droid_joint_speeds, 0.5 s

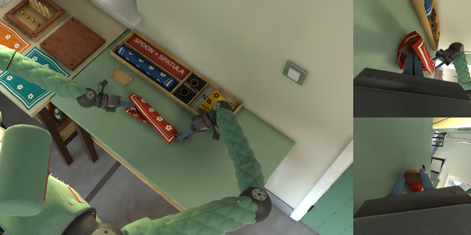R joints 68 30 -96 79 129 -86 -37, 690 -51 40, -73 39 -56, -60 1 80, 39. L joints 69 65 -113 118 148 17 167, 662 232 37, 63 -60 -49, 4 -60 80, 2. Torso joints 734. Base. Camera 16 -562 1809, 36 30 -88, 64 -77 0

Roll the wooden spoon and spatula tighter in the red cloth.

[0.00, 0.00, 0.00, 0.00, 0.00, -0.01, -0.01, 0.73, -0.66, 0.05, 0.86, -0.15, -0.36, -0.63, -0.15, 1.00, 0.001, 0.000, 0.000, 0.000]
